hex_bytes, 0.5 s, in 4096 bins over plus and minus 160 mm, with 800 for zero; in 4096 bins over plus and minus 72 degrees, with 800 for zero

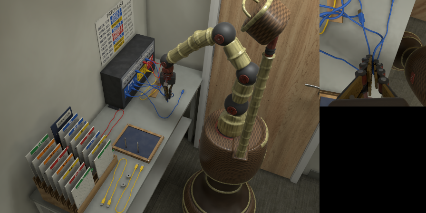R 52 1377 1473, 3 100 1, 99 -3 -13, 2. Camera 2308, 0 71 71, 100 0 0

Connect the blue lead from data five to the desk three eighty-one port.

83B6EFA0E7147F9833FFF
